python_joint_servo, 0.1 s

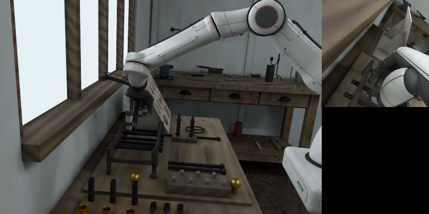R joints 4 42 77 -62 68 87, 757 -168 110, 8 1 -100, 9 -100 -1, 14, tips 21 49 177, 34 84 178, 9 84 178, -14 57 93, -30 56 84. Torso joints 511. Base. Camera 476 891 481, 15 -96 -26, -98 -16 5
arm.servo_j([0.063, 0.734, 1.349, -1.080, 1.192, 1.515])
arm.gripper.move(0.014)
arm.move_thumb(0.021, 0.049, 0.177)
arm.move_index(0.034, 0.084, 0.178)
arm.move_middle(0.009, 0.084, 0.178)
arm.move_ring(-0.014, 0.057, 0.093)
arm.move_little(-0.030, 0.056, 0.084)
torso.move(0.511)
base.move(0.000, 0.000, 0.000)

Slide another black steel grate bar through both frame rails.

arm.servo_j([0.059, 0.649, 1.383, -1.075, 1.234, 1.469])
arm.move_thumb(0.021, 0.048, 0.177)
arm.move_little(-0.030, 0.055, 0.085)
